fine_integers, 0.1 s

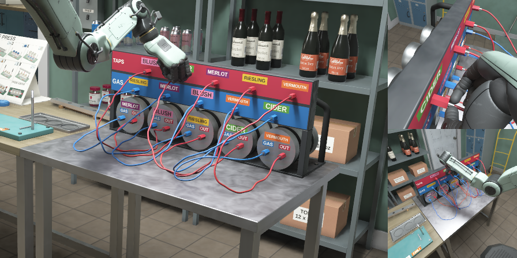R 787 37 236, 44 11 -89, -4 -99 -14, 0, tips 23 43 129, 25 68 130, 8 52 90, -13 48 80. Base. Camera -730 -988 558, 82 51 -25, 54 -84 7
78702,3702,23607,-29356,988,-6833,0,2252,4298,12942,2454,6768,13036,803,5245,8959,-1327,4833,7985,0,0,0

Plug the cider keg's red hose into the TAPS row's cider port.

79009,3813,23252,-29361,915,-6741,0,2254,4374,12898,2374,7019,13343,797,5259,8985,-1326,4833,7997,20,0,-4
